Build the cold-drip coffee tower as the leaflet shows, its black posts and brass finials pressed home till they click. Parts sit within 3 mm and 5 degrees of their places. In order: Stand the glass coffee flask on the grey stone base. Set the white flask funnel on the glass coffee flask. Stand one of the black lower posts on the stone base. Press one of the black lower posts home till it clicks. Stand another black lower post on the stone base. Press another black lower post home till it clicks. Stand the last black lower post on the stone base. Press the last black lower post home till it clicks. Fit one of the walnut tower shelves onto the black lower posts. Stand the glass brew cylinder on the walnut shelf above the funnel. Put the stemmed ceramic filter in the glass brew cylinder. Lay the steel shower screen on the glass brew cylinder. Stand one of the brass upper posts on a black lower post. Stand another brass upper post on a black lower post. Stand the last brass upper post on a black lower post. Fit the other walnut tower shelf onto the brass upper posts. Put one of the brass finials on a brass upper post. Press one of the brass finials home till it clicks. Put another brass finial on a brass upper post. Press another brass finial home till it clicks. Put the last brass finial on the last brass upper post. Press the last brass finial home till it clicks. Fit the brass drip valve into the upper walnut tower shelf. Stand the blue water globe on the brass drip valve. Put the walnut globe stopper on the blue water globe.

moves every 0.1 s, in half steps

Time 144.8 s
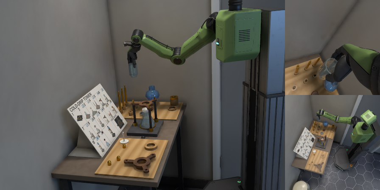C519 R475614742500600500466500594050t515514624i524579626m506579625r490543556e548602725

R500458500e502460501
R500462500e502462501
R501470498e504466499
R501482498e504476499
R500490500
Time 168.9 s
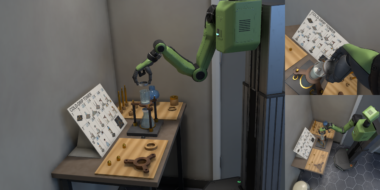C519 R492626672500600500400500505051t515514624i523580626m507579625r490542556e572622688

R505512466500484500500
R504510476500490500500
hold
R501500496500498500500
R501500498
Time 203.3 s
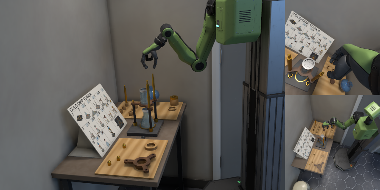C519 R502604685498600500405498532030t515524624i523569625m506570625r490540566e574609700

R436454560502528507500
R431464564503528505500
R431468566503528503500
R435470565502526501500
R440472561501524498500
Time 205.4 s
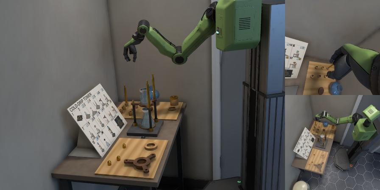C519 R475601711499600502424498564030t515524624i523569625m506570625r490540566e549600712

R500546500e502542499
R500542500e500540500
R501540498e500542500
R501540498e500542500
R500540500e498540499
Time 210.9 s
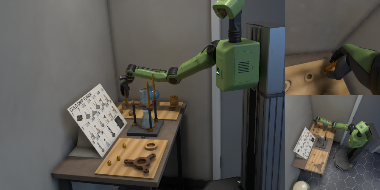C519 R456674763500600500452501587030t515524624i523569625m506570625r490540566e540634723

hold
R500502500500500500500
hold
hold
R501500498t501508500i498496500m498495500
Rt501509500i499496500m498496501
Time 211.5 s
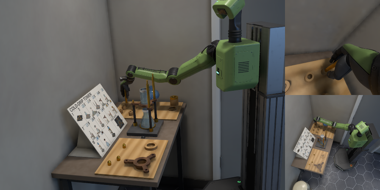C519 R456675763500600500451500587028t515526624i523569625m506569625r490540566e541634723

Rt501510500i499496500m498496501
Rt501510499i500496500m499496500
Rt501510499i500496500m499495500
Ri500496500m500495500
Rt500507499i499496500m500495500
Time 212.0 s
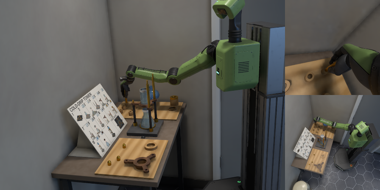C519 R456675763500600500451500587008t517539624i522562626m504561627r490540566e541634723

Rt500510497i499496500m500494499
Rt500513496i499496500m500494499
Rm501494498
Rt499512496
Rt498512496i500496500
Rt497511496
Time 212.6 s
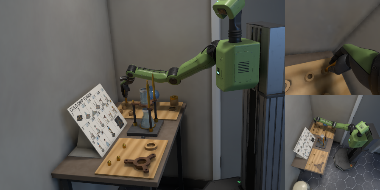C519 R456674763500600500451500587006t516541625i521562627m504560627r490540566e540634723

hold
R500492500
R500476500
R499458498
R498446493
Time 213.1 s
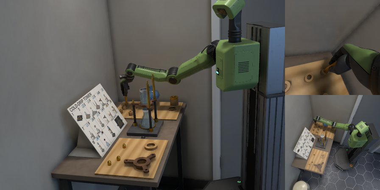C519 R456670763500600500452500587006t515541624i522562627m504561627r490540566e540633723

R494440478502494499500
R489438458502484499500
R485438440502480499500
R484440427501478498500
R484444419499476498500
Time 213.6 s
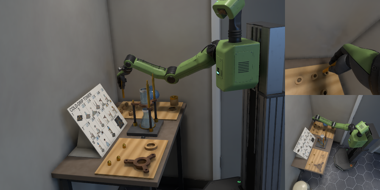C519 R453653750501600502440499580006t515541624i522562627m504561627r490540566e537632720

R483448415498476499500
R484452413498474499500
R486454411498474499500
R487456416498474501500
R490460421498476501500
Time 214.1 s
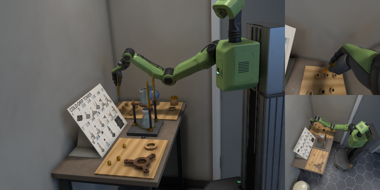C519 R450640727501600501422500563006t515541624i522562627m504561627r490540566e531631710

R491468433498480501500
R494474447498484501500
R496482460500488500500
R497486472500492500500
R498492483498496499500
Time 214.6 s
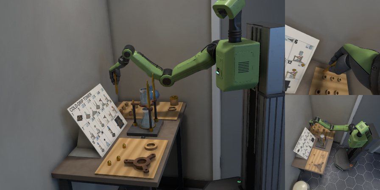C519 R448634714500600500414500551006t515541624i522562627m504561627r490540566e528630704

R498496493500498500500
hold
hold
hold
B497500495
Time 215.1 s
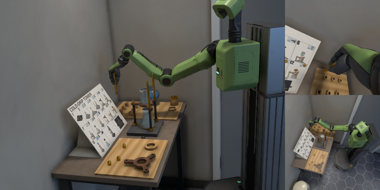C519 R448634713500600500414500551006t515541624i522562627m504561627r490540566e528630703

B490500483
B480501465
R507496504 B471501448
R509494506 B466502438
B463502434
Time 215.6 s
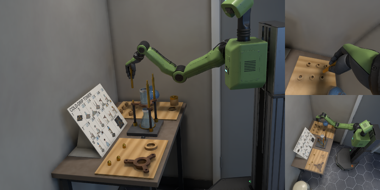C519 R477634743500600500424500564006t515541624i522562627m504561627r490540566e550630718

B465502438
B470502447
B477501460
R497502497 B487501479
hold
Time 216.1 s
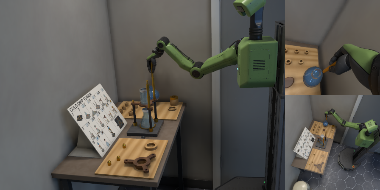C519 R506633764499600500434500575006t515541624i522562627m504561627r490540566e578630730

R493504496
hold
hold
hold
hold
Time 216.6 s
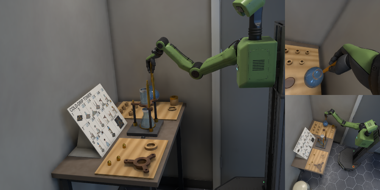C519 R505634763500600500433500575006t515541624i522562627m504561627r490540566e578630730

hold
hold
R502498501
hold
R495498488500496500500 B500500500
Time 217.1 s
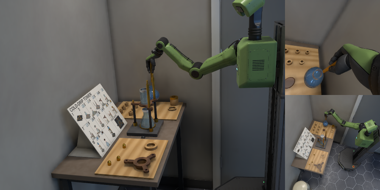C519 R505634763500600500433500574006t515541624i522562627m504561627r490540566e578630730

R487496470499490498500
R481492447497484497500
R474490427497476497500
R469486415499470498500
R465486406498468499500
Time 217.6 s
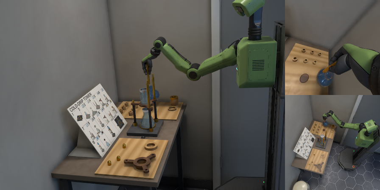C519 R498631745503600499419503559006t515541624i522562627m504561627r490540566e572630722

R465486399500466500500
R464486395500464500500
R464486395500464500500
R466486396500466500500
R468488396499466502500
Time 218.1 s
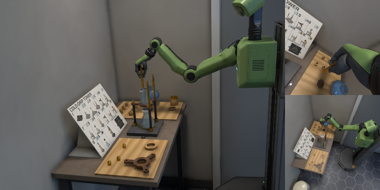C519 R489628718503600499404503529006t515541624i522562627m504561627r490540566e565628706

R468488396499466502500
R468490396500468500500
R468490394498468499500
R470492395498470499500
R474496398500472500500
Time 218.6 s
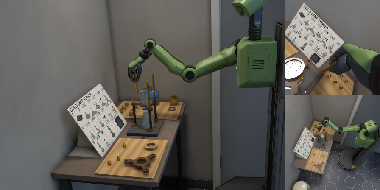C519 R480626689503600500400503499006t515541624i522562627m504561627r490540566e560623689

R477500407499476502500
R480504420499480502500
R485506440500484500500
R490508458500490500500
R495504474499494502500
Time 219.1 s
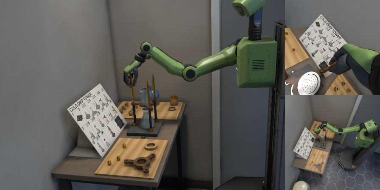C519 R476627672503600501401503483006t515541624i522562627m504561627r490540566e558618679

R499502487
hold
R501500498500500500500
hold
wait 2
R502510501
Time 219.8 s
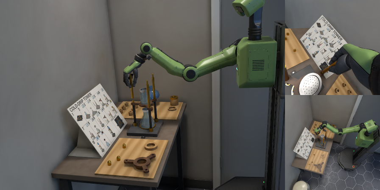C519 R476628671503600501402503482006t515541624i522562627m504561627r490540566e558618679

R502524501500498500500
R500528500
R500522500500498500500
R500512500
hold
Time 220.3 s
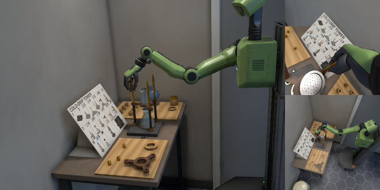C519 R476633671503600501402503481006t515541624i522562627m504561627r490540566e560622678

hold
R500508500
R500514500
R500510500
hold
hold
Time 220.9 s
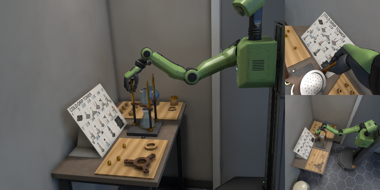C519 R476635671503600501402503481006t515541624i522562627m504561627r490540566e560623678

hold
R500502500t498503498i500497499m500495498
Rt499501500i500499500m500498500
Rt501500500i500501500m500501500
Rt500499500i499503500m500503500
R498502501t500498500i499504500m500504500
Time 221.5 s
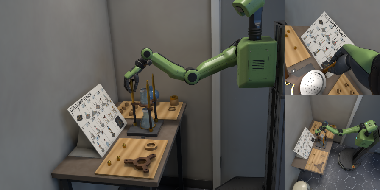C519 R476635671503600501402503481010t515538625i521563627m503563627r490540566e560623678

R495498503t500496500i499505500m500505500
R496480501500502500500t500487500i501508499m501509499
R498462499i502506498m502506498
R500446500500502500500i502502498m502502498
R500432500500504500500
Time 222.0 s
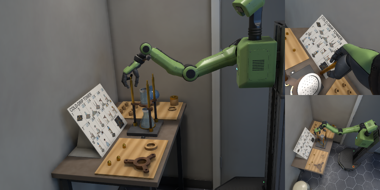C519 R475626672503600501402503483030t515525625i523570625m505570625r490540566e558618679

R500422500500504500500i501499500m501499500
R501422502500506500500
R503428519497512503500
R506442541497516505500
R513466566497520505500
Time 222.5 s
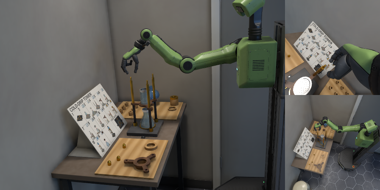C519 R476608678500600499400500493030t515525625i524570625m506570626r490540566e555606682

R523490585498522501500
R528502588500520500500
R526504581502518501500
R524506566502514499500
R519506553501512498500
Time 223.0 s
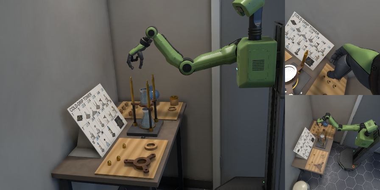C519 R483608699499600499401499510030t515525625i524570625m506570626r490540566e557612693

R512506539501510498500
R509504527
R505500514502502501500
hold
R500500500
hold
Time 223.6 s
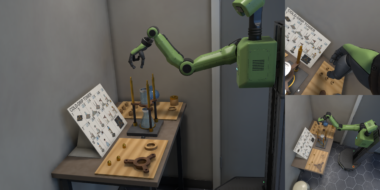C519 R485609703499600500401500514030t515525625i524570625m506570626r490540566e557614697

hold
B500500505
B500500513
B500500523
B500500532
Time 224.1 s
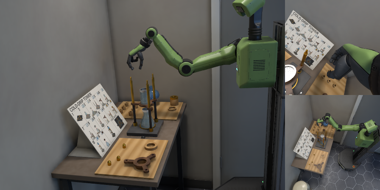C519 R482609695499600500400499509030t515525625i524570625m506570626r490540566e556614693

R499500498 B500500541
B500500549
R501500498 B500500556
R501500498 B500500562
R501500498 B500500567
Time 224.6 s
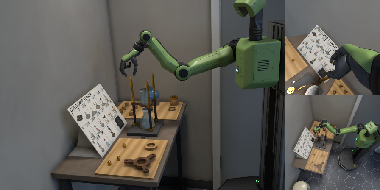C519 R474609659500600499401500488030t515525625i524570625m506570626r490540566e547614674

R501498498 B500500572
R501498498 B500500576
R501500498500500500500 B500500578
B500500580
B500500580
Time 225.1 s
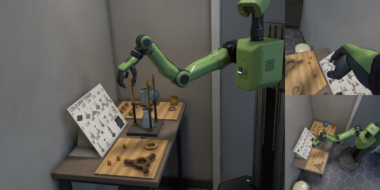C519 R476609607500600499408500460030t515525625i524570625m506570626r490540566e542614643

B500500580
B500500578
B500500575
B500500570
B500500565
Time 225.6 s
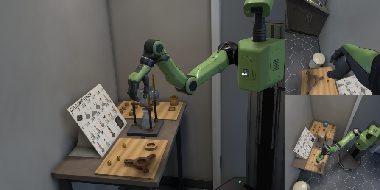C519 R493609559500600499424500436030t515525625i524570625m506570626r490540566e546614612

B500500559
B500500553
B500500545
R499500502 B500500536
B500500527
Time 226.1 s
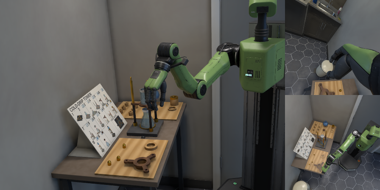C519 R509609533500600500436500423030t515525625i524570625m506570626r490540566e553614592

B500500519
B500500510
R499498502 B501500507
B505500517
R501500498 B511501534
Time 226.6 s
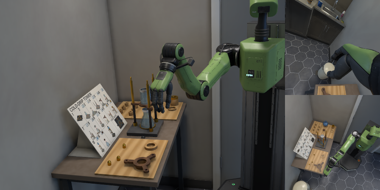C519 R515608524500600499441499419030t515525625i524570625m506570626r490540566e555614586

B515501550
R502504492 B518501560
B520501564
B520501563
B518501558
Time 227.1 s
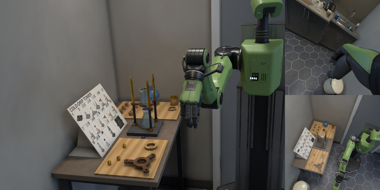C519 R540609487500600499461500408030t515525625i524570625m506570626r490540566e564614558

B514501547
B509501532
R499496504500500500500 B504500515
R497498505
hold
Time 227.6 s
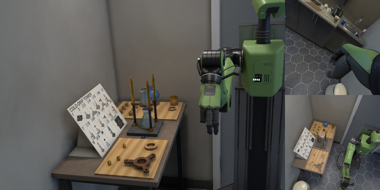C519 R550609476500600500469500405030t515525625i524570625m506570626r490540566e570614546

hold
R502500499
hold
hold
R489510511500504500500i500499500m500499500
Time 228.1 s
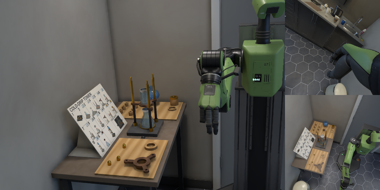C519 R550609477500600500468500405030t515525625i524570625m506570626r490540566e570614547

R477522525500510500500
R464534540501516498500i500499500
R456544550501520498500
R449552559501524498500
R446556564500528500500
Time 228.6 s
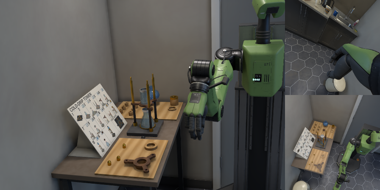C519 R539620489501600499451500413029t515525625i524569625m506569626r490540566e564626554

R444558570500530500500
R444560570500532500500
R446558570502532501500
R446558570502534501500
R448558571502534501500
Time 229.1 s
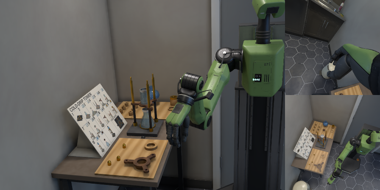C519 R524637509501600499427500432029t515525625i524569625m506569626r490540566e554642571

R450558571502536501500
R454554571502536501500
R456554571502536501500
R457552569502536501500
R457550569502536501500
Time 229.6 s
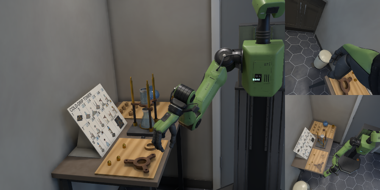C519 R512652528500600500408500461029t515525625i524569625m506569626r490540566e546651591

R459550570503534503500
R461548570503534505500
R460550572501536504500
R460550574500536506500
R460550574502532509500
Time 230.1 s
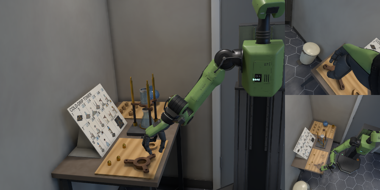C519 R501666547496600501400496493029t515525625i524569625m506569626r490540566e540653611

R462546573501530511500
R466540563499526510500
R474532551498520508500
R482524537498514506500
R487516524499510504500
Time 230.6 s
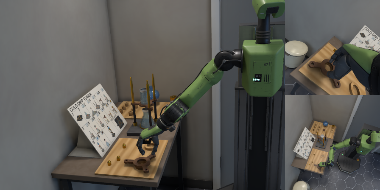C519 R493675561489599501402489513029t515525625i524569625m506569626r490540566e537652627

R494508513
hold
hold
R500498500
R499502502
R499516502500496500500
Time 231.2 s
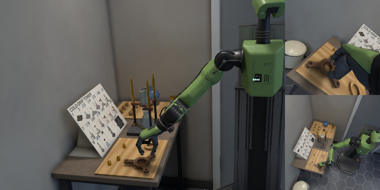C519 R493676562488599502402488514029t515525625i524569625m506569626r490540566e536652629

R501532504500492500500
R502544507500488500500
R500546506500488500500
R501538504500490500500
R502526501500492500500
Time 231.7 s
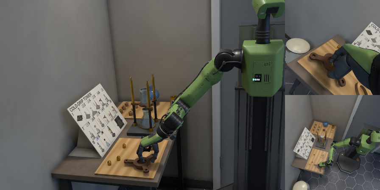C519 R493687564488599501401488504029t515525625i524569625m506569626r490540566e539653635

R502514501
hold
hold
hold
Rt501511500i498495500m497495501
hold
